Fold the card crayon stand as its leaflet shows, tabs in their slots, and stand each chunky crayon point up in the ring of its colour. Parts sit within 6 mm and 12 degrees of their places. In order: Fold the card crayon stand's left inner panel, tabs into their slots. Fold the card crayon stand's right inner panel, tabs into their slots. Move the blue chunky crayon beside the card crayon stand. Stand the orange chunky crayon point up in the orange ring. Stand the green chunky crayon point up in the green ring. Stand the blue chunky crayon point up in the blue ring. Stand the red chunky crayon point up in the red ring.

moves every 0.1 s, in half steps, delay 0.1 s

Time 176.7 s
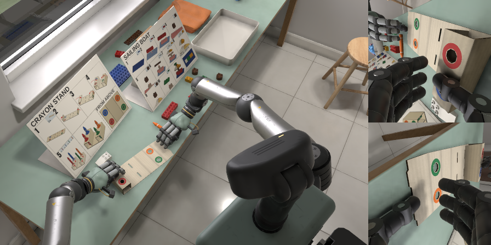C552 R487826472440557444458418462024t500478645i523520647m500520647r477520647e561745452 L442817430554554564464584460007t500513645i523489647m500489647r477489647e421744315

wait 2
R499498494503500501500
R499496492
R497492493502498499500 L501520493
R497488493
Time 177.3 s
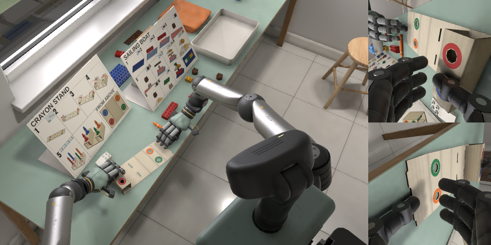C552 R487826472440557444458418461025t500478645i523520647m500520647r477520647e563746453 L442817430554554564464584460007t500513645i523489647m500489647r477489647e421744315

R495484493
R494484492 Lt500520504
R493482490t500502500e520496507
R490480487t500503500e525494507
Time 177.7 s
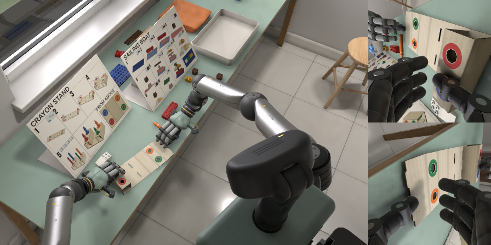C552 R487823472441558444458419460027t500476645i523520647m500520647r477520647e565745454 L442817430554554564464584460007t500513645i523489647m500489647r477489647e421744315

R487482484t500505499e515498504
R484482483499500503500e506502499 Lt500519504
R482486479t500507499
R482488477t500507499
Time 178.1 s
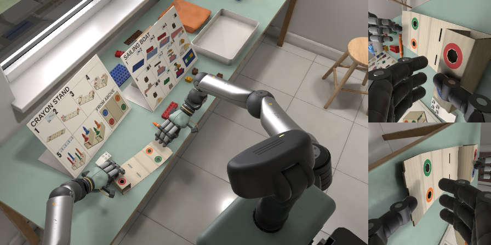C552 R486820471440559445457419460028t500475646i523520647m500520647r477520647e571744455 L442817430554555564463584459007t500514645i523489647m500489647r477489647e421743315

R479490476t500507499 Lt500518503
R476492475t500507499
R481496480t500506499 Lt500517504
R494500492t500501500 Lt500517504
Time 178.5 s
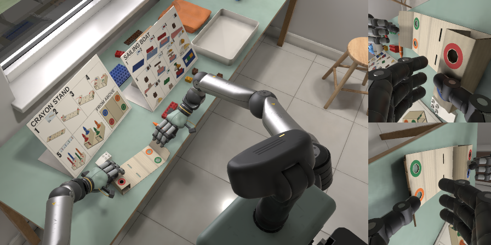C552 R483817468440558445458419460022t500480645i523520647m500520647r477520647e572745455 L441817430554555564463584459008t500514645i523489647m500489647r477489647e421743315

R516500511t500497500 Lt500517504
R531506526 Lt500516504
R533518531
R528528525
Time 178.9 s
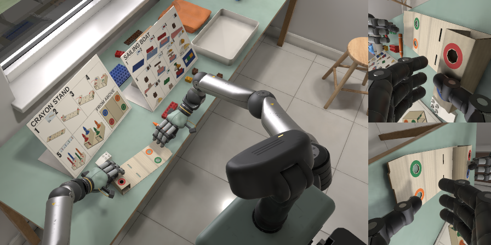C552 R485818470440558444458418460022t500480644i523520647m500520647r477520647e571744455 L441817430554555564463584459007t500514645i523489647m500489647r477489647e421743315

R514532513
R503530501
R498520496 Lt500515504
hold
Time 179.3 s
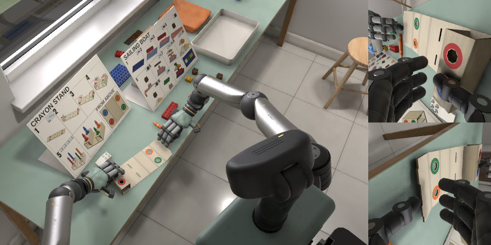C552 R489825473440557444459418460024t500479644i523520647m500520647r477520647e564744454 L441817430554555564463584459007t500514645i523489647m500489647r477489647e421743315

hold
Lt500515504
R499500494
R486500482
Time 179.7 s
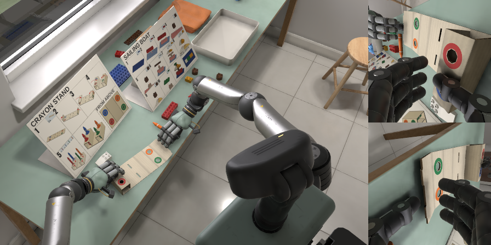C552 R489826473440558444458418460024t500479644i523520647m500520647r477520647e564745453 L441817430554555564463584459007t500513645i523489647m500489647r477489647e421743315

R476498474500502500500 Lt500515504
R482496479
hold
Lt500514504
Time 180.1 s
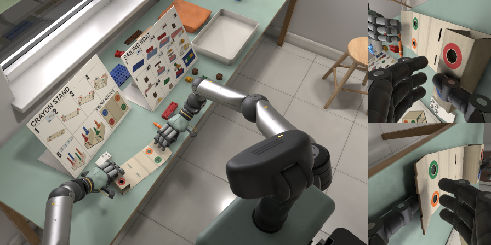C552 R485826470440558445458418460024t500478644i523520647m500520647r477520647e566747453 L441817429554555564463584459007t500513645i523489647m500489647r477489647e421743315

hold
Ri500498500m500498500r500498500
R501502497t500504500i500495500m500495500r500495500
R502504499
R503504501i500495500m500495500r500495500
R503502501t500504500i500495500m500495500r500495500
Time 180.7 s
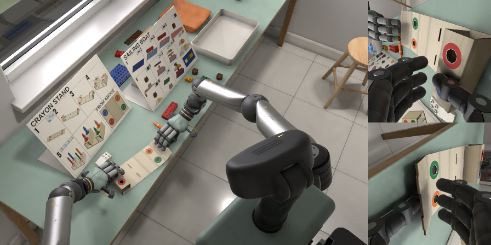C552 R485826470440558445458418461018t500481644i523517647m500517647r477517647e566747453 L441817429554555564463584459006t500513645i523489647m500489647r477489647e421743315

R502502499t500504500i500495500m500495500r500495500
R502502499i500495500m500495500r500495500
R502502499t500504501i500495500m500495500r500495500
Rt500504500i500495500m500495500r500495500
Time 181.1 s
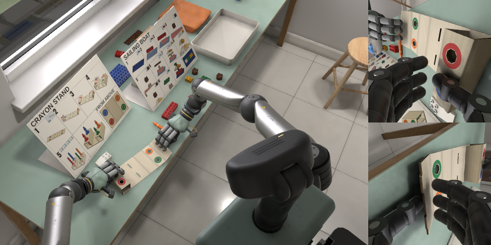C552 R486827470440558445458418461009t500484645i523511647m500511647r477511647e565747453 L441817429554555564463584459006t500513645i523489647m500489647r477489647e421743315

Rt500504500i500495500m500495500r500495500
R500498496501500497500t500505500i500496500m500496500r500496500
R500496496503500497500t500503499i500498499m500498499r500498499
R500496496505500496500t500512494i500495497m500494497r500495497
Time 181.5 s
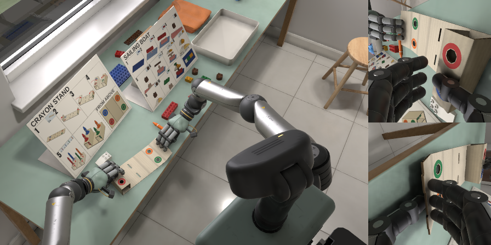C552 R486827470440558445458419460001t500487645i523506647m500506647r477506647e565747453 L441817429554555564463584459006t500513645i523489647m500489647r477489647e421743315

Rt500520489i500491495m500490495r500490495
Rt500521488i500489494m500489494r500489494
Rt500521489i500488495m500488495r500489495
Ri500489495
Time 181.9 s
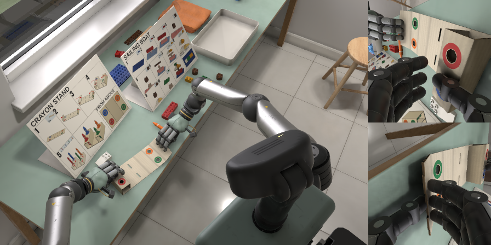C552 R485827470441560446456420459000t500490644i523506646m500505646r477505646e567747453 L441817429554555564463584459006t500513645i523489647m500489647r477489647e421743315

Rm500489495
R501498497501500497500
R498496496509500490500
R495494493516500482500
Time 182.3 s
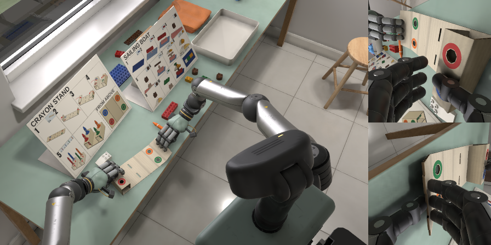C552 R485827470442561446456421459000t500490644i523505646m500505646r477505646e567747453 L441817429554555564463584459006t500512645i523489647m500489647r477489647e421743315

R494492492523500477500
R493490490524500474500
R491486489524500474500
R488482488526500474500
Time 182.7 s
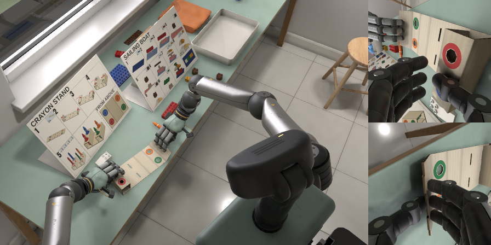C552 R484826469452576456444435448000t500490644i523505646m500505646r477505646e573745455 L441817430554555564463584459006t500513645i523489647m500489647r477489647e421743315

R487480486526500474500 L504520494
R487480484526500474500
R484482483523500473500e452470499
R484484483523500473500e441458499
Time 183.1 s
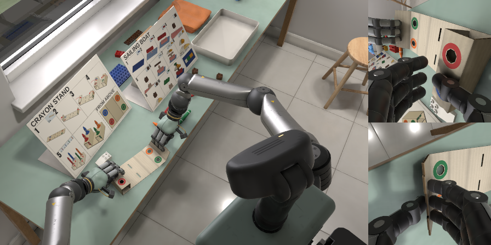C552 R483822467468591472433458438000t500490644i523505646m500505646r477505646e570740456 L441817429554555564463584459006t500512645i523489647m500489647r477489647e421743315

R481486482526498474500e430454495
R480488478526498474500e425456487
R480488478526500474500e417460479 Lt500516504
R480488478523500473500e410460469
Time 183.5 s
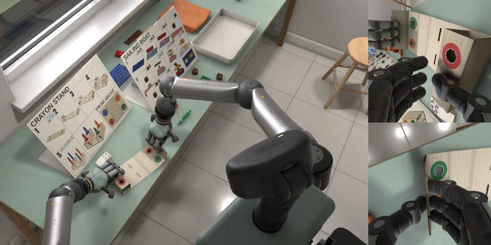C552 R479819464487599489428483433000t500490644i523505646m500505646r477505646e557731456 L441817429554555564463584459006t500512645i523489647m500489647r477489647e421743315

R477490477523500473500e401462458
R474494474526500474500e394468446
R476498475524500474500e396474436
R481502480522500475500e408488428
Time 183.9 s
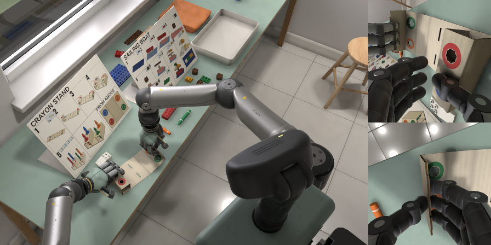C552 R475817460507599507427510433000t500491644i523506646m500505646r477505646e538723448 L441817429554555564463584459006t500512645i523489647m500489647r477489647e421743315

R495514493516500482500t500519491i500488495m500488494e435498445
R509526507512498488500e459504465
R517532514508500492500e477504477 Lt500517504
R516534513504500494500e481512480
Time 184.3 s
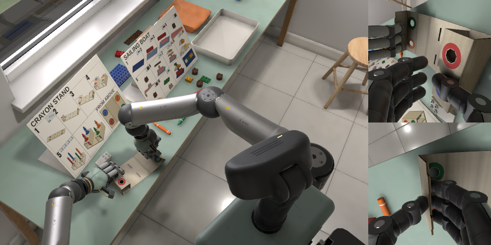C552 R475820460521596521430530435000t500491644i523506647m500506647r477505646e525721438 L441817429554555564463584460006t500512645i523489647m500489647r477489647e421743315

R510522509e488510488
hold
hold
R503504503499500503500t500516492i500491496m500490496r500491496
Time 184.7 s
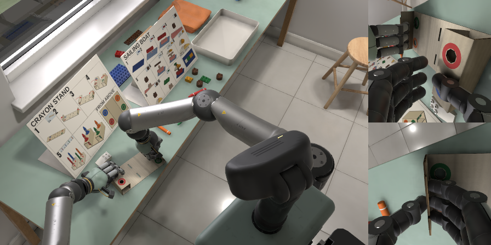C552 R476824461524595522431533436000t500490644i523505646m500505646r477505646e523722435 L441817429554554564463584460006t500512645i523489647m500489647r477489647e421744315

R503502501494500507500t500506498i500496499m500496499r500497499e513490514
R503504503490500511500t500499500i500501500m500501500r500501500 L505522496
R506506504487500514500e534486533 L505520496
R509508505483500516500i500501500r500501500
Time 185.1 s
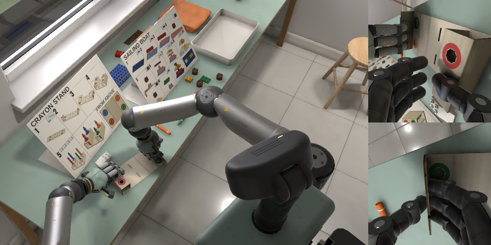C552 R476823461520596519429527435000t500489645i523506647m500506647r477506646e526720438 L441817429554554564463584460006t500512645i523489647m500489647r477489647e421744315

R509506505478500520500t500500499i500501500m500501500r500501500
R507504506473500529500t500498500i500503500m500503500r500503500 Lt500518504
R510504509468500536500t500493500i500508500m500508500r500508500
R510502509463500540500t500488500i500511500m500512500r500512500
